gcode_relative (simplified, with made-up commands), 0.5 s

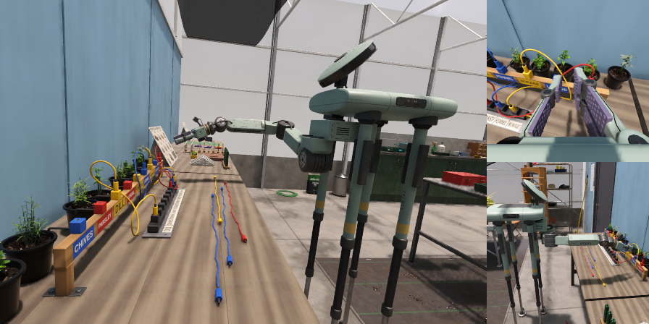R 849 -321 1050, 89 22 -40, 24 -97 0, 19. Base. Camera 682 1023 1174, -14 -98 -16, -99 13 8

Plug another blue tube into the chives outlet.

G91 G1 X-66.3 Y52.9 Z-5.0 A-5.2 B17.2 C18.7 S19.2
